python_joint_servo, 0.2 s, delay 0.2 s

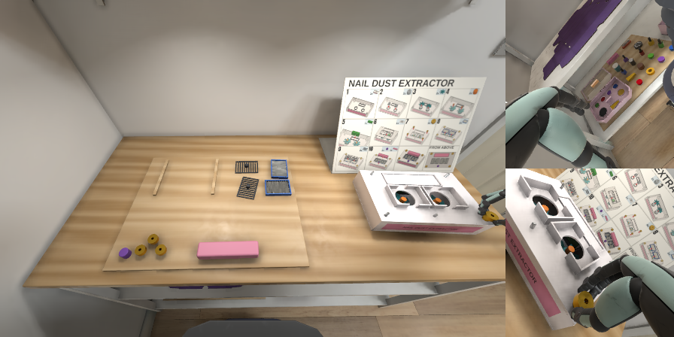R joints 95 118 -119 91 156 -37 -49, 395 -590 879, 0 0 -100, 97 25 0, 17, tips 13 24 104, 20 52 106, 6 54 105. L joints -37 25 -17 82 39 9 -22, 70 331 469, 0 0 -100, -100 0 0, 81, tips 13 10 103, 18 -89 104, 3 -89 105. Torso joints 193. Base. Head 0 38. Camera 174 -1 1309, 66 0 -75, 0 -100 0
right.servo_j([1.656, 2.058, -2.081, 1.594, 2.730, -0.645, -0.858])
right.gripper.move(0.017)
right.move_thumb(0.013, 0.024, 0.104)
right.move_index(0.020, 0.052, 0.106)
right.move_middle(0.006, 0.054, 0.105)
left.servo_j([-0.649, 0.435, -0.295, 1.431, 0.687, 0.154, -0.387])
left.gripper.move(0.081)
left.move_thumb(0.013, 0.010, 0.103)
left.move_index(0.018, -0.089, 0.104)
left.move_middle(0.003, -0.089, 0.105)
torso.move(0.193)
base.move(0.000, 0.000, 0.000)
head.move(0.000, 0.662)

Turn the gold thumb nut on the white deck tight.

right.servo_j([1.246, 2.108, -1.694, 1.831, 1.709, -0.377, 0.482])
right.gripper.move(0.002)
right.move_thumb(0.014, 0.037, 0.100)
right.move_index(0.019, 0.042, 0.103)
right.move_middle(0.005, 0.047, 0.103)
